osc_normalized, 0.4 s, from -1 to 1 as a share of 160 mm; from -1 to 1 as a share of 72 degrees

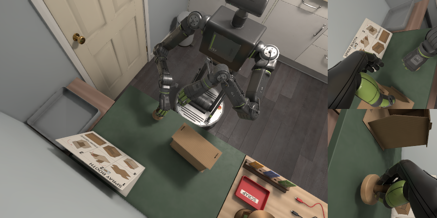R 538 -124 71, 52 -26 -81, 43 90 0, 13, tips 16 33 124, 20 60 126, 3 61 125, -12 56 122, -27 57 109. L 469 11 329, 9 -2 -100, -78 63 -8, 73, tips 15 -3 124, 21 -91 125, 4 -90 126, -12 -91 122, -28 -93 108. Base. Camera 912 150 1177, -34 -22 -91, -59 81 3

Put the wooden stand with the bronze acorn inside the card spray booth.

[0.002, 0.004, -0.001, -0.002, -0.001, 0.000, 0.99, -0.011, 0.003, -0.005, -0.002, -0.006, -0.003, 0.002, 0.007, -0.001, 0.000, 0.000, 0.000, 0.000, 0.000, 0.000, 0.001, 0.004, -0.001, 0.000, 0.000, 0.000, -0.51, 0.000, 0.000, 0.000, 0.000, 0.000, 0.000, 0.000, 0.000, 0.000, 0.000, 0.000, 0.000, 0.000, 0.000, 0.000, -0.210, 0.289, 0.043]
